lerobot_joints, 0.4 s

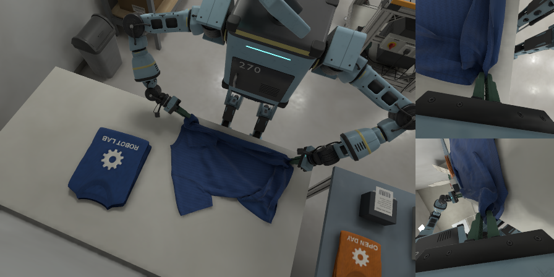R joints 71 77 -121 104 -6 42 -52, 244 -279 55, 6 90 -43, -4 -42 -90, 11. L joints 67 76 -103 117 -95 41 -60, 262 298 20, -4 -42 -91, -100 8 0, 4. Torso joints 514. Base. Camera 819 13 1159, -41 -12 -91, -37 93 4
{"right_j1.pos": 70.9, "right_j2.pos": 77.2, "right_j3.pos": -121.3, "right_j4.pos": 104.4, "right_j5.pos": -5.9, "right_j6.pos": 41.5, "right_j7.pos": -51.9, "right_grip.pos": 10, "left_j1.pos": 66.5, "left_j2.pos": 75.5, "left_j3.pos": -103.0, "left_j4.pos": 117.5, "left_j5.pos": -95.2, "left_j6.pos": 40.5, "left_j7.pos": -59.7, "left_grip.pos": 4, "t1.pos": 513.7, "forward.pos": 0.0, "left.pos": 0.0, "turn_left.pos": 0.0}

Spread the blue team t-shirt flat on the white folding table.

{"right_j1.pos": 70.2, "right_j2.pos": 76.7, "right_j3.pos": -121.0, "right_j4.pos": 103.5, "right_j5.pos": -5.3, "right_j6.pos": 41.9, "right_j7.pos": -52.7, "right_grip.pos": 5, "left_j1.pos": 66.5, "left_j2.pos": 75.6, "left_j3.pos": -103.0, "left_j4.pos": 117.5, "left_j5.pos": -95.2, "left_j6.pos": 40.6, "left_j7.pos": -59.7, "left_grip.pos": 0, "t1.pos": 513.7, "forward.pos": 0.0, "left.pos": 0.0, "turn_left.pos": 0.0}
